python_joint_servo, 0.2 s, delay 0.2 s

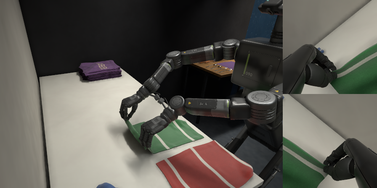R joints 69 44 -84 77 30 -39 61, 661 -279 877, 28 -1 -96, 96 -1 28, 0, tips 15 38 125, 21 51 126, 4 52 126, -13 47 122, -28 49 110. L joints 75 -4 -95 51 25 -55 80, 665 -71 876, 28 -1 -96, -96 1 -28, 1, tips 17 -36 125, 22 -52 126, 3 -52 126, -13 -47 122, -28 -49 109. Torso joints 319. Base. Camera 996 490 1442, -43 -78 -45, -88 47 2
right.servo_j([1.205, 0.770, -1.461, 1.347, 0.527, -0.684, 1.064])
right.gripper.move(0.000)
right.move_thumb(0.015, 0.038, 0.125)
right.move_index(0.021, 0.051, 0.126)
right.move_middle(0.004, 0.052, 0.126)
right.move_ring(-0.013, 0.047, 0.122)
right.move_little(-0.028, 0.049, 0.110)
left.servo_j([1.311, -0.064, -1.659, 0.891, 0.439, -0.959, 1.402])
left.gripper.move(0.001)
left.move_thumb(0.017, -0.036, 0.125)
left.move_index(0.022, -0.052, 0.126)
left.move_middle(0.003, -0.052, 0.126)
left.move_ring(-0.013, -0.047, 0.122)
left.move_little(-0.028, -0.049, 0.109)
torso.move(0.319)
base.move(0.000, 0.000, 0.000)

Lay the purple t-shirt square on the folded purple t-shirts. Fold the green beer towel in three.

right.servo_j([1.175, 0.893, -1.430, 1.585, 0.475, -0.789, 1.130])
right.move_thumb(0.020, 0.074, 0.105)
right.move_index(0.019, 0.030, 0.116)
right.move_middle(0.005, 0.042, 0.120)
right.move_ring(-0.013, 0.046, 0.122)
right.move_little(-0.027, 0.050, 0.110)
left.servo_j([1.319, 0.041, -1.648, 1.191, 0.397, -1.142, 1.481])
left.gripper.move(0.000)
left.move_thumb(0.020, -0.072, 0.107)
left.move_index(0.019, -0.030, 0.116)
left.move_middle(0.005, -0.042, 0.120)
